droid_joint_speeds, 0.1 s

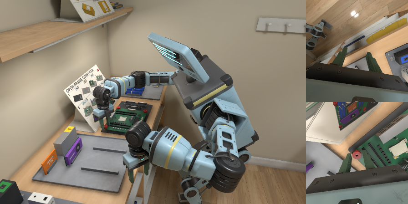R joints 122 7 -84 60 -94 95 -81, 624 -40 46, 0 0 -100, -72 -69 0, 34. L joints 143 74 -97 109 -81 99 -27, 459 411 112, 1 0 -100, 89 46 1, 58. Torso joints 317. Base. Camera 492 1002 786, -12 -86 -50, -99 13 2

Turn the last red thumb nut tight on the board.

[0.01, 0.01, -0.02, 0.00, 0.02, -0.02, -2.05, 0.69, 0.00, 0.00, 0.00, 0.00, 0.00, 0.00, 0.00, 0.48, 0.000, 0.000, 0.000, 0.00]
